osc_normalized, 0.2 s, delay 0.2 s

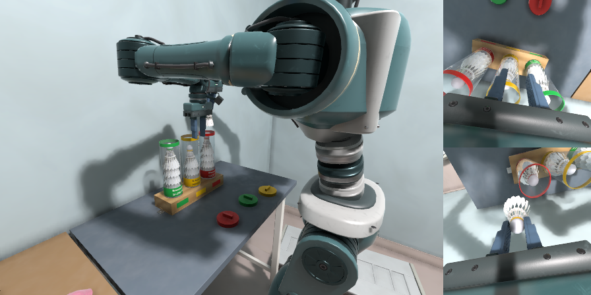R 554 -148 373, 20 1 -98, -3 100 0, 24. L 457 23 287, 2 1 -100, -3 100 1, 34. Base. Camera -77 565 461, 59 -76 -29, -79 -61 0

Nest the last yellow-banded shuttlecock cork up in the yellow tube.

[-0.058, 0.183, 0.032, 0.009, -0.050, -0.001, 0.63, -0.174, 0.029, -0.215, -0.008, 0.011, 0.022, 0.38, 0.000, 0.000, 0.000]
